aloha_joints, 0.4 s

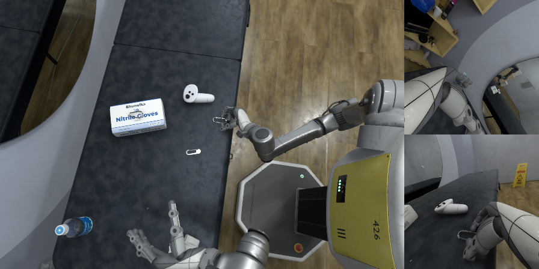R joints -17 21 -34 111 -47 -77 146, 441 -313 704, 71 3 -71, 4 -100 0, 9, tips 16 31 122, 19 65 123, 7 47 74, -11 44 66. L joints 26 13 -27 143 -7 -95 127, 576 98 1110, 65 -74 -19, -67 -66 34, 104, tips 9 10 133, 25 -112 135, 7 -113 135, -11 -113 131. Torso joints 708. Camera 464 40 1724, 5 -26 -96, -99 -15 -1
[0.449, 0.226, -0.478, 2.488, -0.114, -1.654, 2.218, 1.00, 0.009, 0.010, 0.133, 0.025, -0.112, 0.135, 0.007, -0.113, 0.135, -0.011, -0.113, 0.131, -0.291, 0.366, -0.589, 1.935, -0.829, -1.341, 2.542, 0.09, 0.016, 0.031, 0.122, 0.019, 0.065, 0.123, 0.007, 0.047, 0.074, -0.011, 0.044, 0.066, 0.708]

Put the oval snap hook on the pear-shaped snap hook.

[0.448, 0.226, -0.478, 2.488, -0.115, -1.653, 2.218, 1.00, 0.009, 0.010, 0.133, 0.025, -0.112, 0.135, 0.007, -0.113, 0.135, -0.011, -0.113, 0.131, -0.283, 0.376, -0.592, 1.991, -0.810, -1.383, 2.500, 0.00, 0.016, 0.034, 0.121, 0.019, 0.063, 0.122, 0.007, 0.048, 0.071, -0.011, 0.045, 0.064, 0.709]
